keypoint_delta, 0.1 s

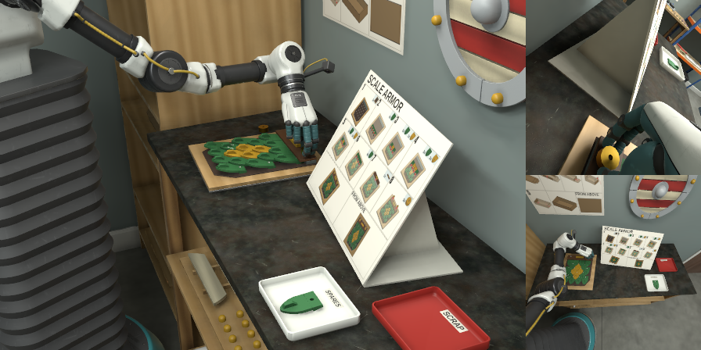R 76 698 1557, 0 100 0, 24 0 -97, 21, tips 15 28 125, 24 64 126, 6 64 126, -10 40 63, -21 39 57. Base. Camera 748, -2 44 90, 100 4 0

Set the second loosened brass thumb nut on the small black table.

R500500500499499484499499515t501510498i499495499m500495498r500500498l501501498 B500500500
